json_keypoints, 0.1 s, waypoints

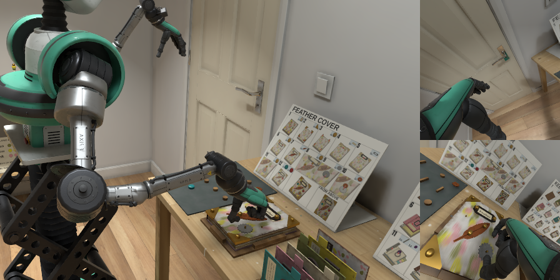R 371 -459 55, 1 3 -100, 98 -20 0, 28, tips 16 17 107, 16 77 108, 7 43 73, -10 41 62, -22 40 57. L 536 259 383, 0 0 -100, -100 0 0, 96, tips 15 12 123, 21 -106 124, 4 -106 125, -13 -107 122, -28 -104 102. Base. Camera -260 -1100 651, 56 74 -38, 81 -58 7
{"right": {"points": [370.0, -463.4, 174.8, 347.7, -454.4, 54.8, 394.9, -464.2, 55.0], "thumb": [15.6, 16.7, 107.1], "index": [16.0, 76.6, 108.1], "middle": [6.6, 43.2, 73.4], "ring": [-9.6, 41.0, 62.4], "little": [-21.9, 39.9, 57.2]}, "left": {"points": [536.6, 259.2, 502.7, 478.3, 259.3, 382.8, 594.3, 259.2, 382.6], "thumb": [15.0, 12.0, 123.1], "index": [21.1, -105.7, 124.2], "middle": [4.0, -106.2, 125.3], "ring": [-12.6, -106.9, 121.5], "little": [-28.2, -104.4, 102.2]}, "base": [0.0, 0.0, 0.000]}

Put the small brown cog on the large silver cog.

{"right": {"points": [401.6, -434.0, 177.4, 378.7, -425.0, 57.4, 426.8, -434.8, 57.6], "thumb": [15.6, 15.8, 107.0], "index": [15.9, 76.4, 108.1], "middle": [6.6, 43.3, 74.2], "ring": [-9.6, 41.0, 64.0], "little": [-21.8, 39.9, 58.8]}, "left": {"points": [536.6, 259.2, 502.0, 478.6, 259.2, 382.0, 594.6, 259.2, 381.9]}, "base": [0.0, -0.4, 0.001]}
